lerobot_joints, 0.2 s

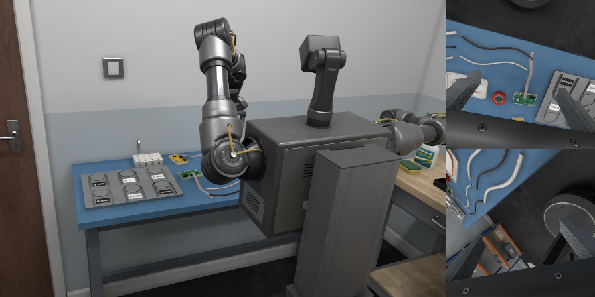R joints 63 87 -71 95 -64 39 -50, 405 -485 126, 14 69 -71, -37 -63 -68, 110. L joints 140 -7 -142 93 -28 46 -167, 526 38 285, 0 0 -100, 0 100 0, 110. Torso joints 761. Base. Camera -722 644 810, 83 -40 -39, -40 -91 6
{"right_j1.pos": 62.5, "right_j2.pos": 86.7, "right_j3.pos": -70.8, "right_j4.pos": 95.2, "right_j5.pos": -64.0, "right_j6.pos": 39.2, "right_j7.pos": -50.2, "right_grip.pos": 100, "left_j1.pos": 139.6, "left_j2.pos": -6.9, "left_j3.pos": -142.0, "left_j4.pos": 93.1, "left_j5.pos": -28.3, "left_j6.pos": 46.4, "left_j7.pos": -167.1, "left_grip.pos": 100, "t1.pos": 761.4, "forward.pos": 0.0, "left.pos": 0.0, "turn_left.pos": 0.0}

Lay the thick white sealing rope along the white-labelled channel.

{"right_j1.pos": 75.3, "right_j2.pos": 82.1, "right_j3.pos": -85.0, "right_j4.pos": 92.5, "right_j5.pos": -63.3, "right_j6.pos": 40.7, "right_j7.pos": -70.8, "right_grip.pos": 100, "left_j1.pos": 139.7, "left_j2.pos": -6.9, "left_j3.pos": -142.0, "left_j4.pos": 93.1, "left_j5.pos": -28.3, "left_j6.pos": 46.4, "left_j7.pos": -167.1, "left_grip.pos": 100, "t1.pos": 760.7, "forward.pos": 0.1, "left.pos": 0.0, "turn_left.pos": 0.0}
